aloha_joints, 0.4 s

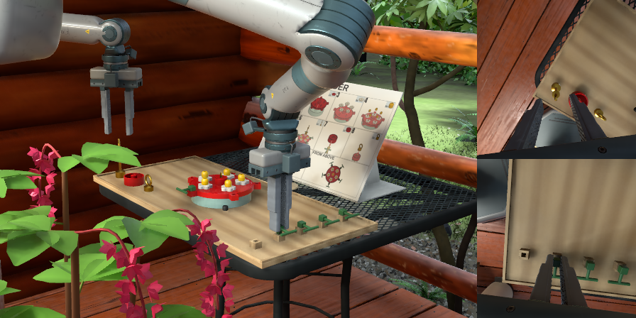R joints 32 72 -72 114 -123 64 -20, 386 -446 778, 0 -1 -100, 92 -38 0, 13. L joints 65 31 -86 100 -112 85 87, 571 131 876, 0 0 -100, 31 -95 0, 49. Torso joints 820. Camera -816 -1031 1292, 84 48 -27, 50 -87 0
[1.139, 0.546, -1.496, 1.747, -1.962, 1.482, 1.521, 0.38, 0.552, 1.264, -1.251, 1.997, -2.152, 1.115, -0.352, 0.10, 0.820]

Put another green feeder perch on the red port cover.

[1.139, 0.545, -1.496, 1.745, -1.962, 1.481, 1.519, 0.38, 0.629, 1.208, -1.209, 2.074, -2.116, 1.279, 0.062, 0.00, 0.820]
